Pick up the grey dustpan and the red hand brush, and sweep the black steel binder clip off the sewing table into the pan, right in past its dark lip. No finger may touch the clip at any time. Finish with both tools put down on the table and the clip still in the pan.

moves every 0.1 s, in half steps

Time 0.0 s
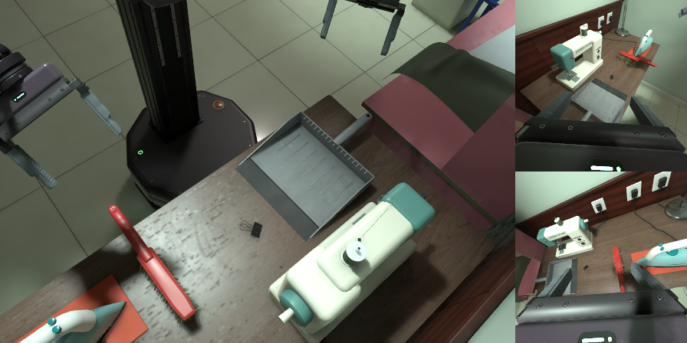C563 R446635322560566455424528441110e351602405 L556644393473558423406501533110e578634514

R499498502500500500497 L499498502500500500497
R499506504499500502500 L501506502501502498500
R499520504501500504488 L506518502503506497488
R496542505502498509500 L513538499507510496500
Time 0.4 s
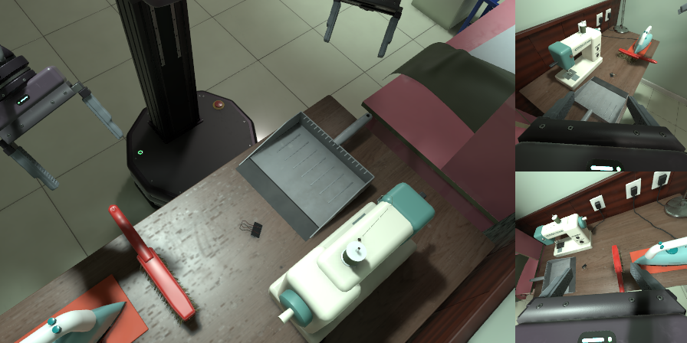C563 R446638322558568455424526441100e352602405 L557647393472560425407502536098e578635513

R495566505503498513480 L521560498512516493490
R494584507503498518500 L528576497517522490500
R493592509505498520490 L530584498518524488490e516498459
R492596508504496522500 L530588498518524486500e517488461
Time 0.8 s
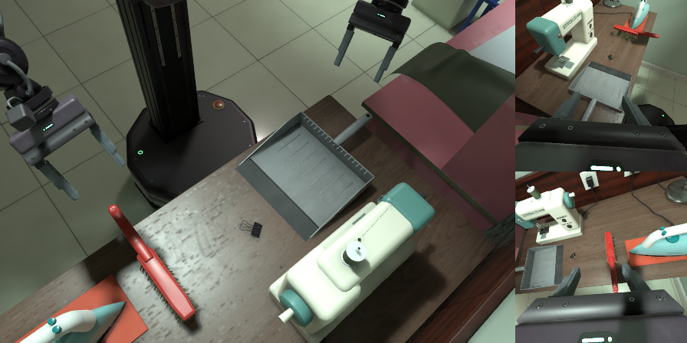C563 R445657323549577459422517440078e352599401 L563665392466571438414503552078e580636506

R489596509504496522490 L531588500518524486490e519482455
R491594510505498520500 L531586500520524487500e520478450
R492594508505498520491 L534586499520522487491e519476445
R492592508505498520500 L532582498518522488500e516476442
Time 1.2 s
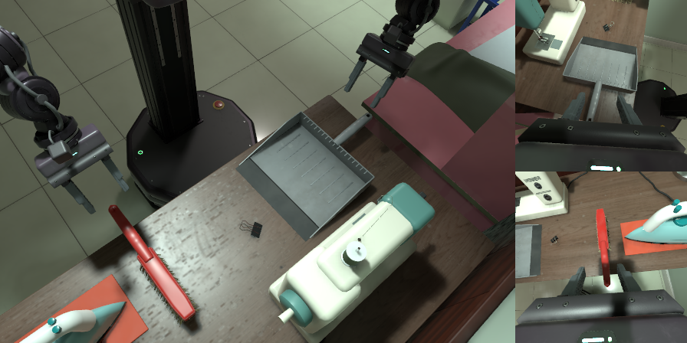C563 R443679325537585463422507438059e355598390 L570684391463582456426502567059e584631495

R493586509503498519500 L529578500516522488500e510484441
R493566509502498515497 L522562502513518489500e506488448
R494542507501498511500 L516540502510512494500e504488462
R495520505 L509520505505506497500
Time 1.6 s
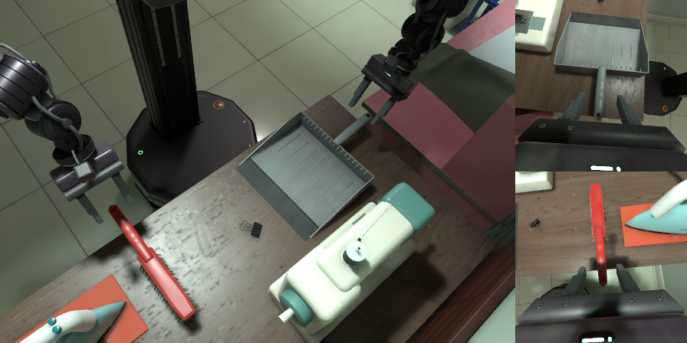C563 R442692325529589465422500437056e359600381 L575697390463587468434500575059e586628485

R498506506 L501506504501502498497
R499498504500500500500
hold
hold
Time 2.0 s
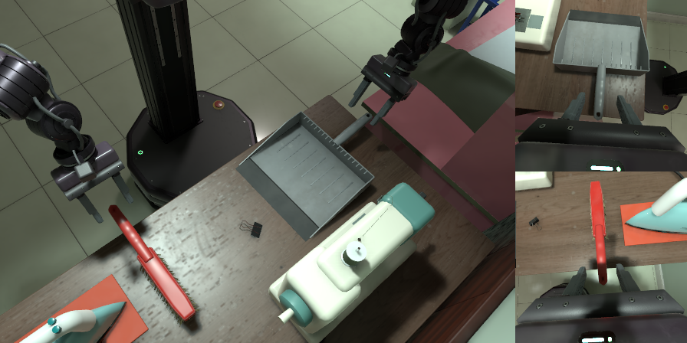C563 R441693326528589465422500437056e359601381 L575697391464588468435500576058e586628485

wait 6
R499498502
hold
hold
R502506499 L496506501
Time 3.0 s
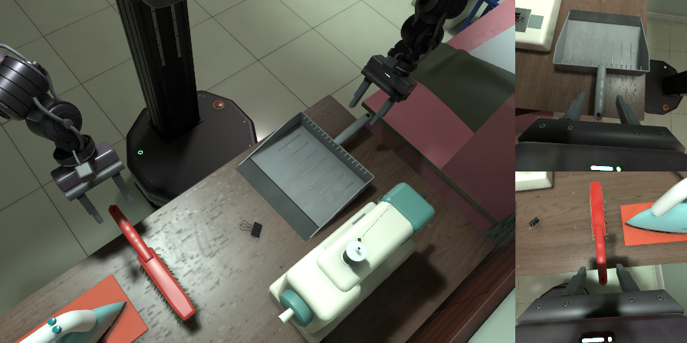C563 R442693326529589465422500437056e359601381 L575697390464588468435500576056e586628485

R505518495 L491518495
R510536488 L485536487
R513550483 L480548484500498500500
R514550481 L480550484
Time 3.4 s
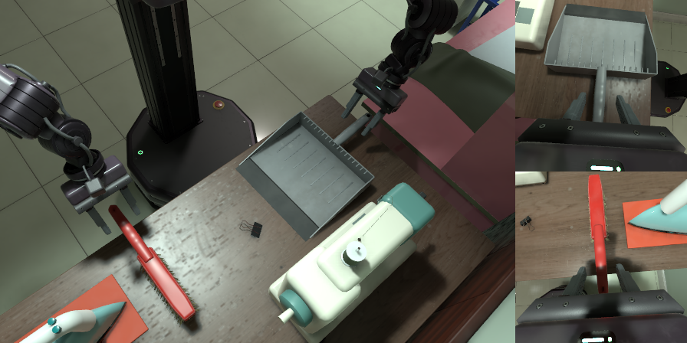C563 R444702322528589465422500437056e362603375 L571706387464588468434500575056e585631482

R513542485 L481542486
R509530490 L486530492
R505520495500500500460 L491520495500500500460
R503510497500500500460 L494510498500500500460
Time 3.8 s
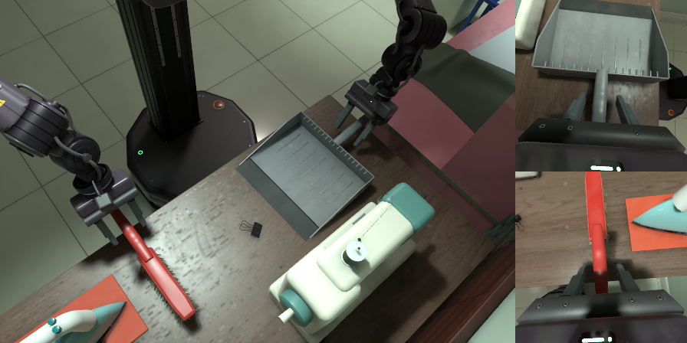C563 R446708320528589465422500437056e365607369 L569712385464588469434500575056e584635479

R502504501500500500460 L498504501500500500460
hold
R499498502498500499460 L499500502500500500460
R499498502498500499471
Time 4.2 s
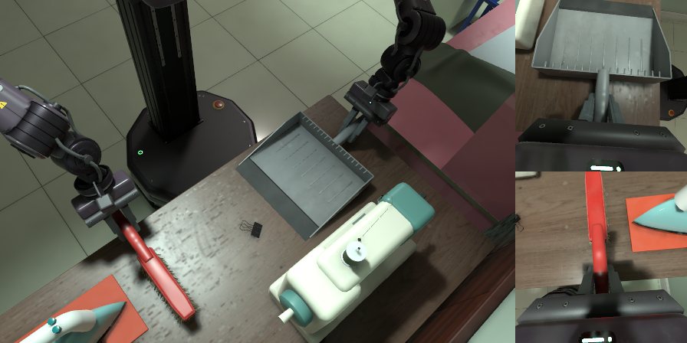C563 R446708319529589465422500437022e366607369 L568712385464588469434500575022e583635478

hold
hold
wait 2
R499484502 L498484501
R503468503 L496468501
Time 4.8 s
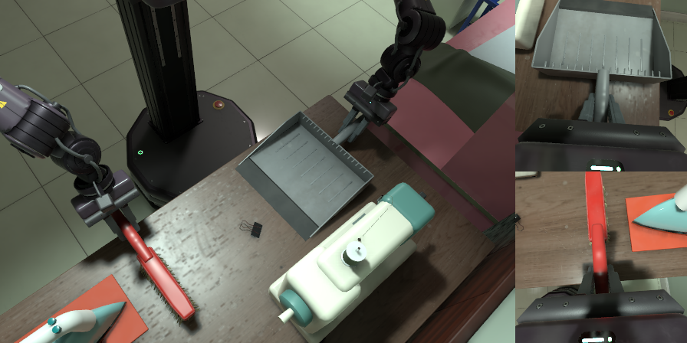C563 R446708320528589465422500437022e366607369 L568712385464588469434499575022e584635479

R514444510 L494440498
R529432523498498499500 L492428500
R554452538498494499500 L489464501498498501500
R577480551498492499500 L488512505498496501500
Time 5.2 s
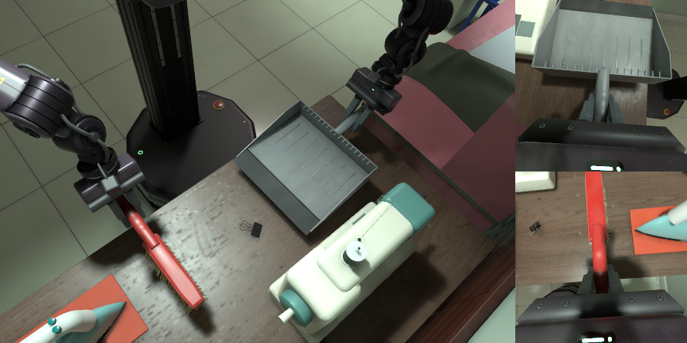C563 R450697323528589465423500437022e366606369 L567701384465588469434500575022e585631479

R588494558499492498500 L488540507499496502500
R585496559499494498500 L488544505499496502500
R579496558499494498500e561532446 L488540505498496499500
R571498551499492498500e563524451 L492528508
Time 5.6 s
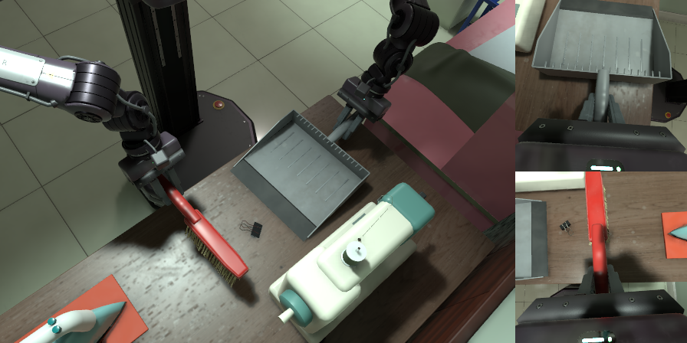C563 R471697336530590467426500432022e377614357 L564711385467589468431500572022e584635480

R545508533e544518469 L494514507
R518518517
R503512505
R500502500 L499500502502500499500
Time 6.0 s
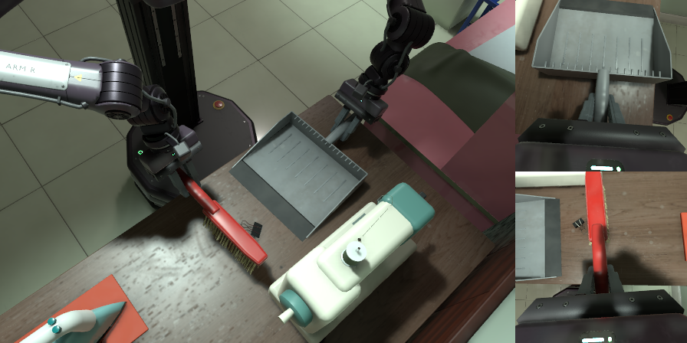C563 R477699341531589468428500431022e383616353 L564712386466588467431500572022e583636481

hold
hold
R499512502 L499500504
R501528502496500499500
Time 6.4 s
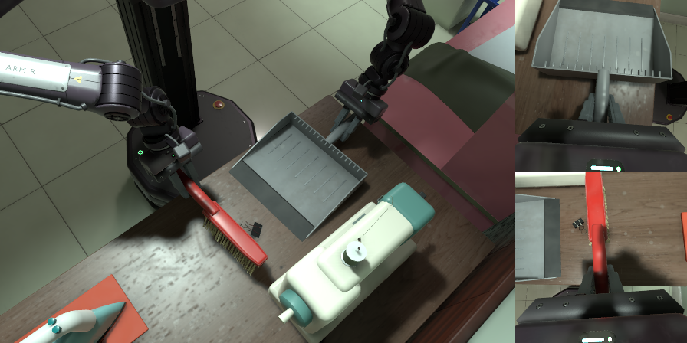C563 R477701340531589468428500431022e383617353 L564712386466588467431500572022e583636481

R511534513
R520532524
R535518537
R545504546
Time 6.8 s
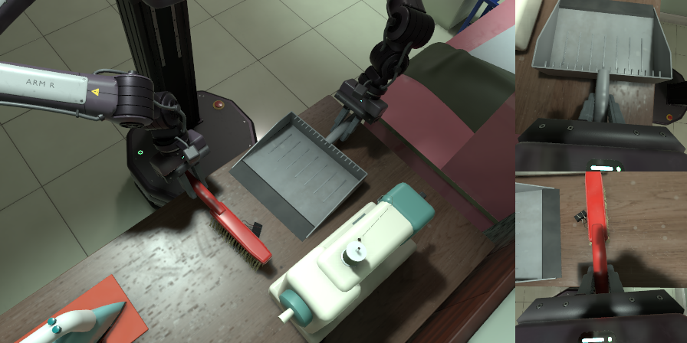C563 R482708345531589467428500431022e389622350 L564712386466588467431500572022e583636481

R549496549
R549496549
R549496549
R549494549499498498500
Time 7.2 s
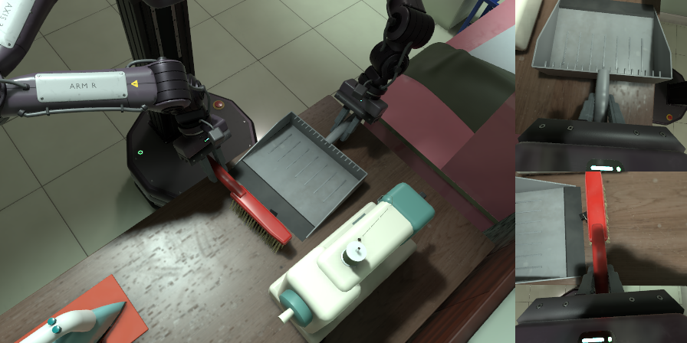C563 R492708355531589467428500431022e404629345 L564712386466588467431500572022e583636481

R549492549
R548490551
R551492549e595512495
R551494549e601492495 L499500502
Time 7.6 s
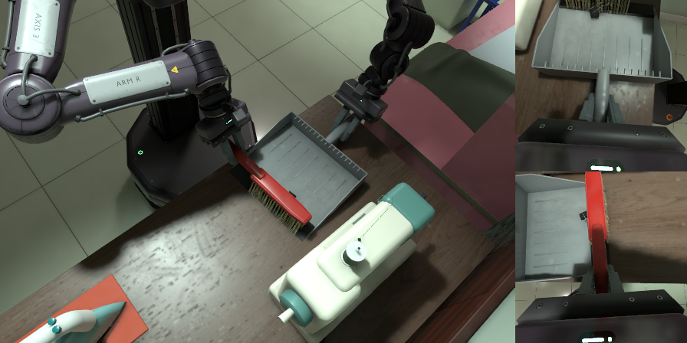C563 R503707366531589467428500431022e423633343 L564712386466588467431500572022e583636481

R549494547e602478499
R548498545e596472504
R543496533e577470505
R532496519e554474507
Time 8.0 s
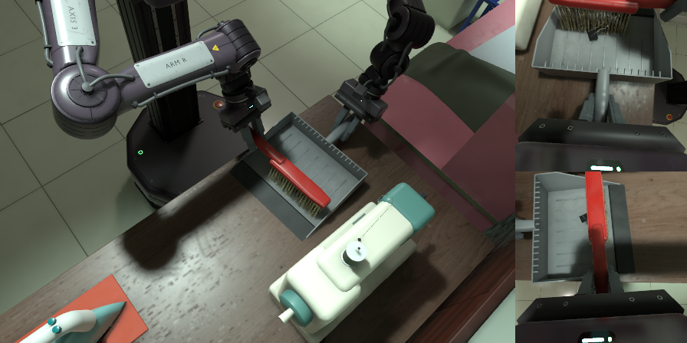C563 R513707374531589467428500431022e444628344 L564712386466588467431500572022e583636481

R516496509e526484503
hold
hold
hold
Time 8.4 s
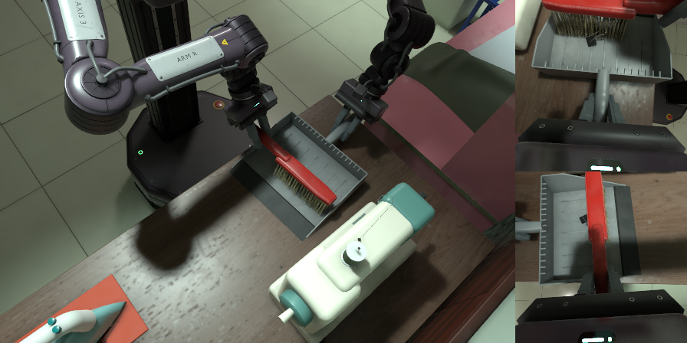C563 R516707376531589467428500430022e448626344 L564712386466588467431500572022e583635481

hold
hold
hold
R498498499
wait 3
R493484496e498478493
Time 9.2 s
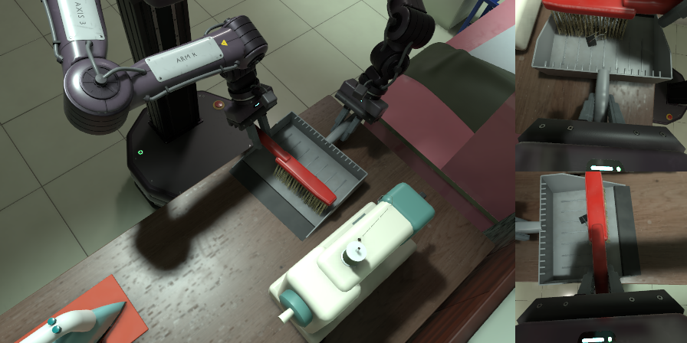C563 R516707375531589467428500430022e447626344 L564712386466588467431500572022e583636481

R483470485e491452487
R464464465e464432480
R444466449e424442475
R431478435
